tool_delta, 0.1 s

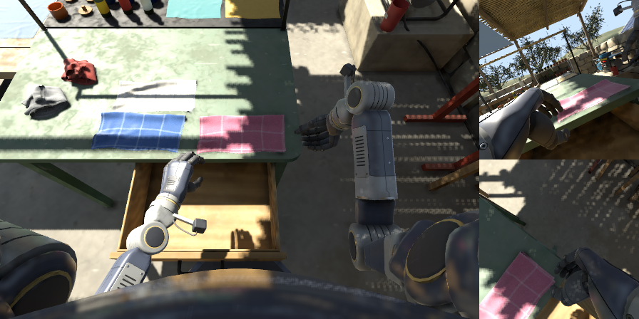R 185 594 376, -74 66 12, 67 73 13, 23, tips 15 28 124, 21 66 125, 4 66 125, -12 66 122, -27 68 109. L -113 615 265, 31 80 51, 0 54 -84, 34, tips 15 -22 125, 21 -72 125, 4 -72 125, -12 -71 122, -27 -74 109. Base. Head 0 64. Camera 1481, 0 90 44, 100 0 0

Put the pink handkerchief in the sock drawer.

R500500500499499499501t500498500i500502500m500503500r500503500l500503500 L500499500500500500502t500503500i500497500m500498500r500497500l500497500 E500500
